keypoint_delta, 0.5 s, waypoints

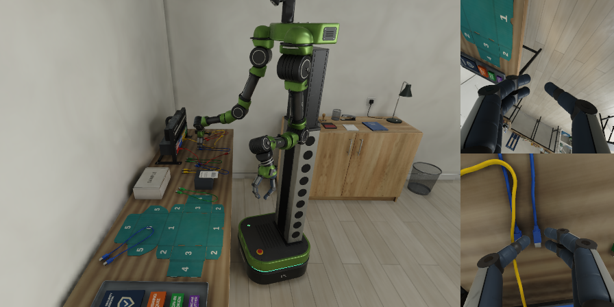R -243 891 1837, -5 100 -2, -11 -3 -99, 23, tips 0 -20 146, 12 19 146, -12 20 147. L 141 715 946, -24 88 -41, 93 33 16, 22, tips 0 20 146, 12 -19 147, -12 -19 147. Base. Camera 1706, 0 46 89, 100 1 0

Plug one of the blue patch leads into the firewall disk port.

R501519500500500494501500503t500500500i500500500m500500500 L500500500496499499504501501t500500500i500500500m500500500 B500500500
